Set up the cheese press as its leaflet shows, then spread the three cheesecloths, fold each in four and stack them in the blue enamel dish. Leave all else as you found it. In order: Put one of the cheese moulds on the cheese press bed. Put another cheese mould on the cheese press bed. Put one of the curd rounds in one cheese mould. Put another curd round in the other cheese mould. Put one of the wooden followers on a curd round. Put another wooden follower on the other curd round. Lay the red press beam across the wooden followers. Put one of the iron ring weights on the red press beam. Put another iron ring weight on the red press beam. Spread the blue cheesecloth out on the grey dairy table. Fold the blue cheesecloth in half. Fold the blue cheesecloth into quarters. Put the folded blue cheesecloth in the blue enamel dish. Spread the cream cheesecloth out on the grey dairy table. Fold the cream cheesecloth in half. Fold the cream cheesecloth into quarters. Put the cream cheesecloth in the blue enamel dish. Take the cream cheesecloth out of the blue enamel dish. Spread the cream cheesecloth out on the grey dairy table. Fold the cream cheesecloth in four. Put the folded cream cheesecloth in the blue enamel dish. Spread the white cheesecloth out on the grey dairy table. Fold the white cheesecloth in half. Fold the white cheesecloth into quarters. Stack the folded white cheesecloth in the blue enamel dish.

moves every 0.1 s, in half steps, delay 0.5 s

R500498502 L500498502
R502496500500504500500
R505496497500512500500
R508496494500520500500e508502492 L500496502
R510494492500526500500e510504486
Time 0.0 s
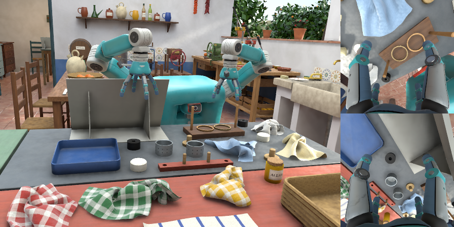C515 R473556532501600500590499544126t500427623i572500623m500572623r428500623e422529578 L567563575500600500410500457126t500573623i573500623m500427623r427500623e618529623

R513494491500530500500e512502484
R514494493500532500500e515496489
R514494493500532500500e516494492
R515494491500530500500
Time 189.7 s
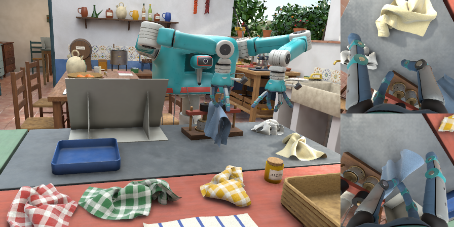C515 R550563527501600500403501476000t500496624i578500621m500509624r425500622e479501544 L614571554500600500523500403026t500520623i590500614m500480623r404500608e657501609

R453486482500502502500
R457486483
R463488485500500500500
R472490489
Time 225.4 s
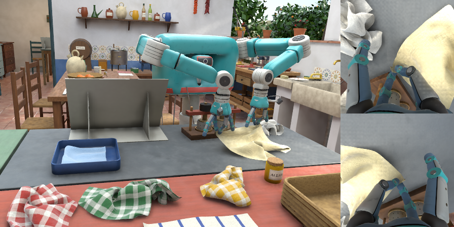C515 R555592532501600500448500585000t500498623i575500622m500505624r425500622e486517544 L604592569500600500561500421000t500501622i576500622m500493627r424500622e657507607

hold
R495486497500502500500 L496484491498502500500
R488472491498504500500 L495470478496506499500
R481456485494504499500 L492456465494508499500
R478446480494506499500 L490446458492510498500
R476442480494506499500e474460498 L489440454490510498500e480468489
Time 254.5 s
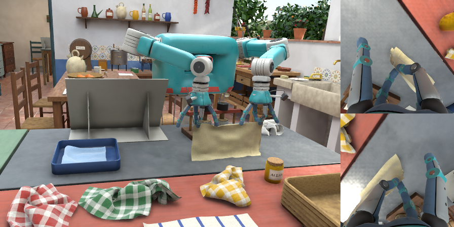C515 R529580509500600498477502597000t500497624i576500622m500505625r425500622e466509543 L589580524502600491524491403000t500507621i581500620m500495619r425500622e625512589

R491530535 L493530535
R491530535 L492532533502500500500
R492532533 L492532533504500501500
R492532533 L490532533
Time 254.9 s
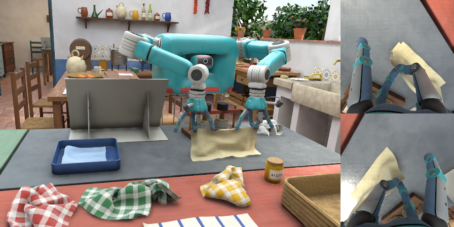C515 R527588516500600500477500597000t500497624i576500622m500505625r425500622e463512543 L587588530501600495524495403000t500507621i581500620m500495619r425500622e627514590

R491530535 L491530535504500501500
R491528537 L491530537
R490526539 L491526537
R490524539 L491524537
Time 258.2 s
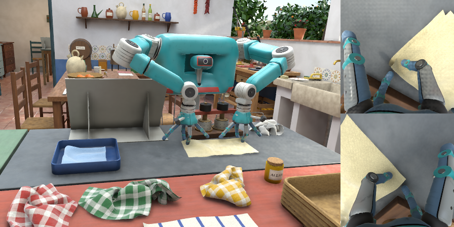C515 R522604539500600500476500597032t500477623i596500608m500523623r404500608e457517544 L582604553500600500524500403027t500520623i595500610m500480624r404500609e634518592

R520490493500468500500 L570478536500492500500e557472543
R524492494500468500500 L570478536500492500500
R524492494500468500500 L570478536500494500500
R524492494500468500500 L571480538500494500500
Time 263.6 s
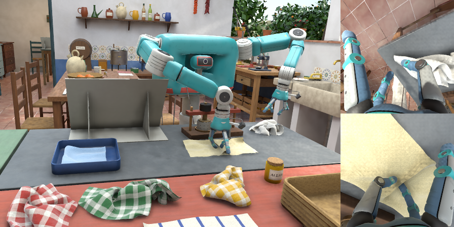C515 R556608531500600500402500480006t500492623i596500608m500512623r404500608e490527545 L646594627490599509552513415027t500520623i595500610m500480624r404500609e679498674

Rt500514491i498500502m500480488r502500502
Rt500525481i496500504m500466472r505500504
Rt500531472i495500504m500458458
Ri495500504m500459459r505500504
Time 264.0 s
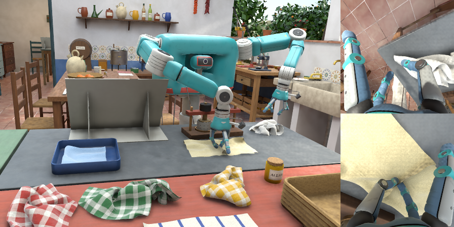C515 R556608531500600500402500480000t500495625i596500608m500509624r404500608e490527545 L646594627490599509552513415027t500520623i595500610m500480624r404500609e679498674

Rt500529474i495500504r505500504
Ri495500504m500461460r505500504
Ri494500504m500461461r506500504
Ri494500504r506500504
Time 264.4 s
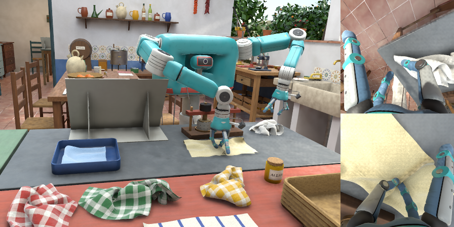C515 R556608531500600500402500480000t500498623i593500611m500508624r408500612e490527545 L646594627490599509552513415027t500520623i595500610m500480624r404500609e679498674

Ri495500503r505500503
R498498501i494500503r505500503
R498490501
R498478501i495500502r504500502
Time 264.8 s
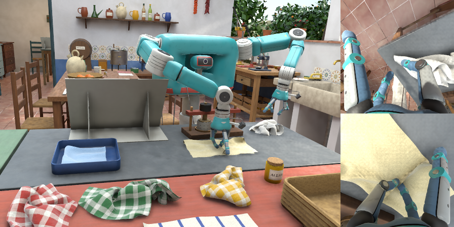C515 R556608531500600500402500480000t500498623i588500616m500507623r413500616e490527545 L646594627490599509552513415027t500520623i595500610m500480624r404500609e679498674

R500462502i495500502
R500454502i496500502m500460460
R500456500t500527476m500459459r503500501
R500462500m500458458
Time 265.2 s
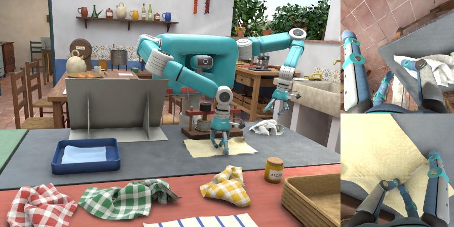C515 R556607531500600500402500480000t500499623i581500619m500507623r419500619e490527545 L646594627490599509552513415027t500520623i595500610m500480624r404500609e679498674

R500468502r503500501
R501476504
R500486502m500458457
hold
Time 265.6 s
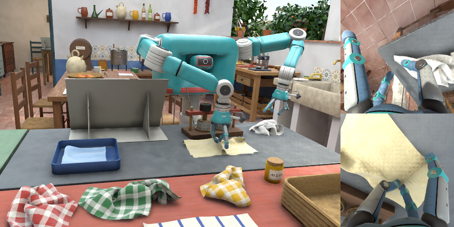C515 R556600531500600500402500480000t500501621i576500621m500509625r422500621e489522544 L646594627490599509552513415027t500520623i595500610m500480624r404500609e679498674

hold
hold
hold
hold
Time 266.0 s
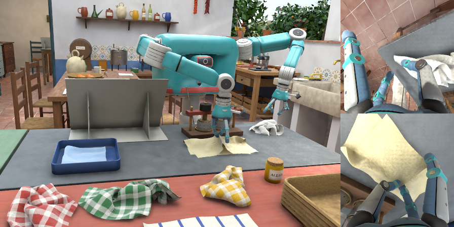C515 R556595531500600500402500480000t500501621i575500622m500509625r424500622e488520544 L646594627490599509552513415027t500520623i595500610m500480624r404500609e679498674

R500502500
R500510500
R500518502
R500522502
R500522502
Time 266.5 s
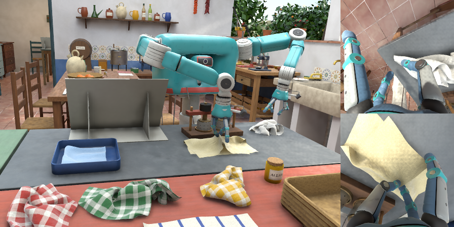C515 R556595531500600500402500480000t500502621i575500622m500509625r424500622e488519544 L646594627490599509552513415027t500520623i595500610m500480624r404500609e679498674

R500522502
R500522502
R500524502
R500522502
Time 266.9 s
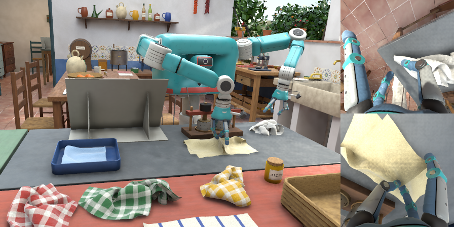C515 R556599531500600500402500480000t500502621i575500622m500509625r424500622e489522544 L646594627490599509552513415027t500520623i595500610m500480624r404500609e679498674

R500518502
R500514502
R500510502
hold
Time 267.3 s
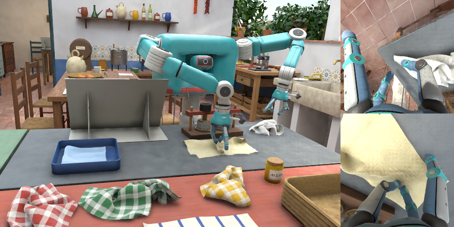C515 R556604531500600500402500480000t500502621i575500622m500509625r424500622e489525545 L646594627490599509552513415027t500520623i595500610m500480624r404500609e679498674

hold
hold
Rt500521482i502500499m500461463r498500499
Rt500502494i510500495m500480483r491500495
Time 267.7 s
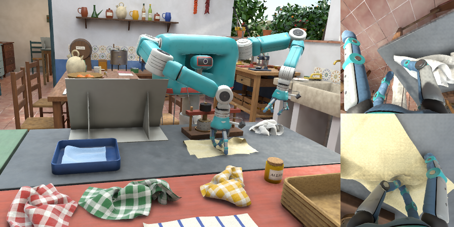C515 R556607531500600500402500480000t500502621i575500622m500509625r424500622e490527545 L646594627490599509552513415027t500520623i595500610m500480624r404500609e679498674

Rt500476503i516500490m500508496r486500492
Rt500470503i515500490m500519499r484500490
Rt500470503i511500492m500523500r486500490
Rt500484501i507500495m500517502
Rt500491500i504500497m500507500
Rt500496500i503500498
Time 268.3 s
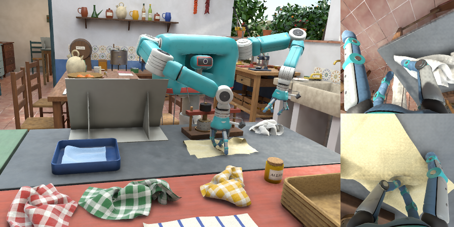C515 R556608531500600500402500480000t500497620i583500618m500509623r418500618e490527545 L646594627490599509552513415027t500520623i595500610m500480624r404500609e679498674

hold
Rt500503499m500496499
Rt500510498i498500502m500488497r503500502
Rt500516495i495500504m500480492r504500504
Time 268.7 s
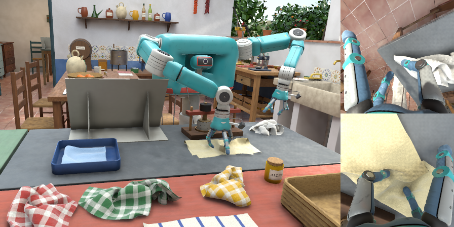C515 R556608531500600500402500480046t500469623i595500610m500528623r404500609e490528545 L646594627490599509552513415027t500520623i595500610m500480624r404500609e679498674

Rt500516495i495500505m500480491r505500504
Rt500495502i502500498m500510503r498500498
Rr497500497
Ri503500497
Ri503500497
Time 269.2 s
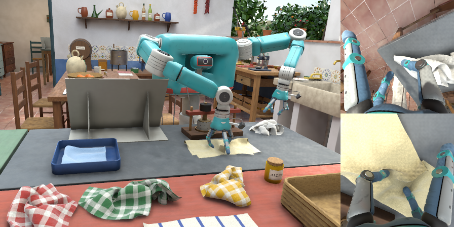C515 R556608531500600500402500480035t500474622i596500609m500522621r405500609e490528545 L646594627490599509552513415027t500520623i595500610m500480624r404500609e679498674

Ri503500497
Rt500498501i502500498
hold
Rt500499500
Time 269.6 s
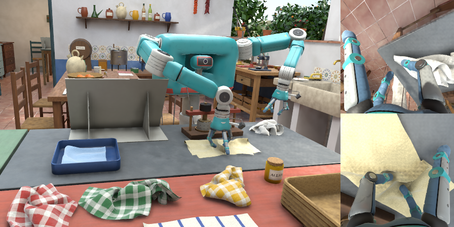C515 R556608531500600500402500480036t500474622i594500611m500524622r405500609e490528545 L646594627490599509552513415027t500520623i595500610m500480624r404500609e679498674

Ri502500498
hold
Ri502500498
R500488500t500504500i504500496m500496500 L499494494
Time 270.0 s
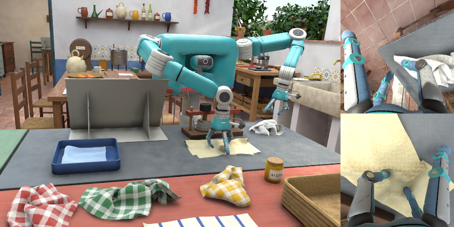C515 R556608531500600500402500480043t500471623i593500612m500528623r404500608e490528545 L646594627490599509552513415027t500520623i595500610m500480624r404500609e679498674

R500468500500502500500e495476497 L500486482500502500500
R496446501500506500500t500504500m500495500e489460493 L500478465500504498500
R487432501500508500500t500504500m500495500 L500470451501506496500
R483438502500514500500t500504500m500496500 L496468439499506496500
R483460504500524500500t500510496i503500497m500486494r501500501 L493470435499506498500e499494444
R483480504500530500500t500502500i504500496m500498500r499500500 L487474435499506498500
R481490502500532500500t500506498i503500497m500491497r501500501 L478480437497506497500
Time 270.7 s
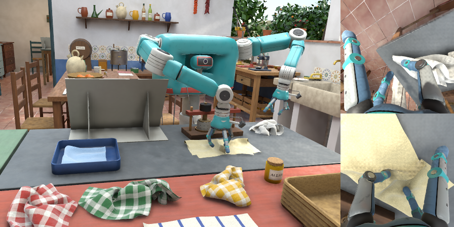C515 R556604531500600500402500481037t500474623i592500612m500525623r404500608e489523545 L647592624490599509551513415027t500520623i595500610m500480624r404500609e680498671

R477492503500532500500t500497502i504500496m500505503r499500500 L470486439497506497500
R474494504500532500500i503500497 L464490438495506497500
R474494504500532500500 L461494441495506497500
R474496504500532500500 L459496442495506497500
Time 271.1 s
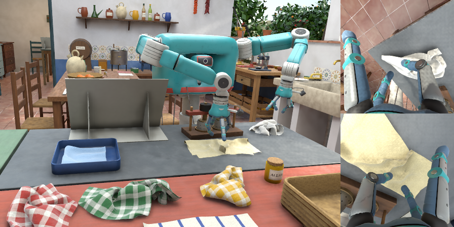C515 R552593531500600500400500495022t500482621i592500612m500517621r404500609e484517543 L646586611493599509547511413027t500520623i595500610m500480624r404500609e680497660

R474496506500532500500 L459496442495504497500e478502431
R474496506500532500500 L458496444495504497500
R474496506500532500500 L456498446494504499500
R475498508501532502500 L456500446494506499500
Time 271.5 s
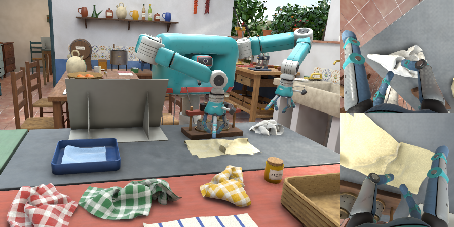C515 R548592532500600500402500519025t500480623i592500612m500519623r403500608e479515543 L639584597496600507543508410027t500520623i595500610m500480624r404500609e678498645

R475500508501532502500 L453504447495506497500
R475500508500532500500 L450506451497504497500
R475500508498532500500 L450508453496504499500
R479502511500532500500 L447510454498506500500
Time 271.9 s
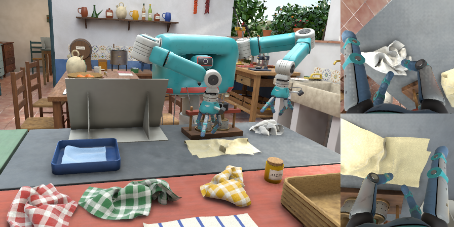C515 R542592532501600500409501542027t500479623i591500613m500520623r403500608e473514542 L630584585498600504540504409027t500520623i595500610m500480624r404500609e673499631

R479502511500532500500 L446512458498506500500e456512444
R479504511500532500500 L444514459500504500500
R477504511500532500500e481496502 L444516461500504500500
R478506513500532500500e487496501 L443518465498506500500
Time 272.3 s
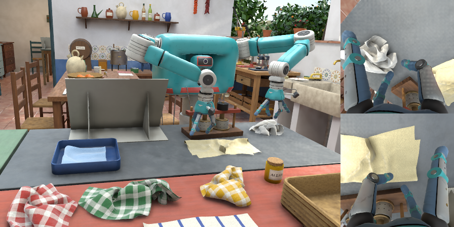C515 R537593534500600500422500563027t500479623i591500613m500520623r403500608e469514542 L620585573500600501537501407027t500520623i595500610m500480624r404500609e666502618

R478506513500532500500 L442520467498506500500
R478504513500532500500 L442520467500506500500
R479504511500530500500 L444518468
R481504512500528500500 L449516471498504501500
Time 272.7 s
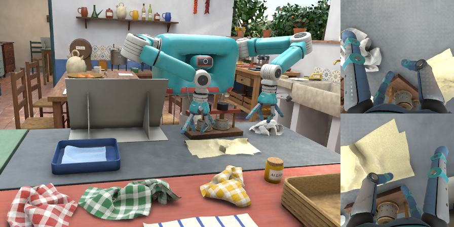C515 R532594536500600500440500580027t500479623i591500613m500520623r403500608e465514543 L608588564500600501534501406027t500520623i595500610m500480624r404500609e656506606

R483504510500524500500 L456514477498504501500
R488502507500518500500 L467510484
R493500504500512500500 L480506489500502500500
R497498503 L491500496
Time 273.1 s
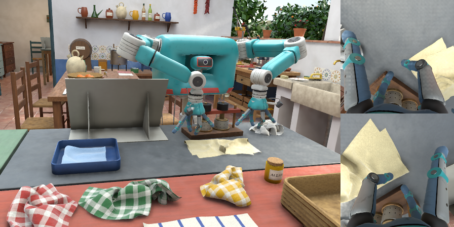C515 R528595538500600500460500592027t500479623i591500613m500520623r403500608e461513543 L596593556500600501529500404027t500520623i595500610m500480624r404500609e645511598

hold
hold
hold
R500506500 L498506501500496500500
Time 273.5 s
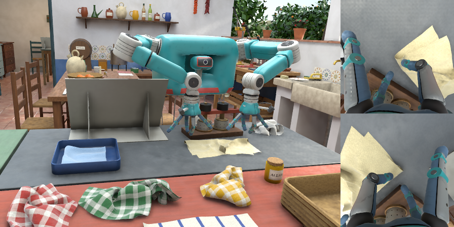C515 R525597540500600500476500597027t500479623i591500613m500520623r403500608e458514543 L587597552500600500527500404027t500520623i595500610m500480624r404500609e638515594

R502516499 L494516501500494500500
R502526499 L492526500500492500500
R500532498 L492532500498490500500
R500532498 L493532502
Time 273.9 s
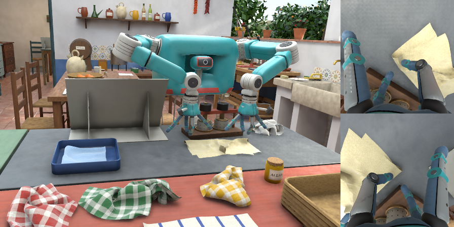C515 R524597540500600500477500597027t500479623i591500613m500520623r403500608e458514543 L587597551500600500527500404027t500520623i595500610m500480624r404500609e638515594

R500530500 L498528501500498500500
R500522502 L500522502
R500514502 L498516501
R500506502
